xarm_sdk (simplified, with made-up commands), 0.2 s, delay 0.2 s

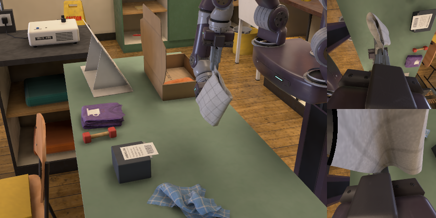R 371 58 153, -1 79 -61, 100 0 -1, 2. L 385 50 333, 8 0 -100, 97 -25 8, 2. Base. Camera 847 1189 815, -22 -86 -47, -97 25 -1
right.set_servo_cartesian([371.2, 57.6, 153.2, -178.7, -52.1, 89.1])
right.set_gripper_position(16)
left.set_servo_cartesian([384.6, 49.9, 332.6, 175.7, -1.2, 75.6])
left.set_gripper_position(18)
base.move(0.0, 0.0, 0.0)

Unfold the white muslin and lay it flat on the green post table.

right.set_servo_cartesian([371.6, 44.2, 162.9, -179.1, -49.8, 89.7])
right.set_gripper_position(4)
left.set_servo_cartesian([384.6, 58.6, 327.6, 175.7, -1.4, 70.9])
left.set_gripper_position(8)
base.move(0.1, -0.1, 0.0)
